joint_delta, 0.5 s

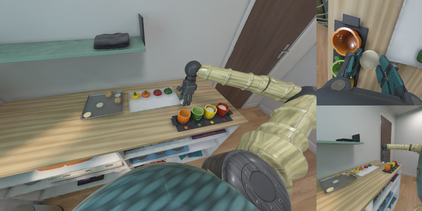R joints 104 90 81 130 -87 -93 -30, 500 -463 946, 1 0 -100, 94 -34 1, 50. Torso joints 593. Base. Head -29 45. Camera 121 -41 1443, 61 -34 -71, -49 -87 0

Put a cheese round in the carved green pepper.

R481614537553501470445494 B500500500
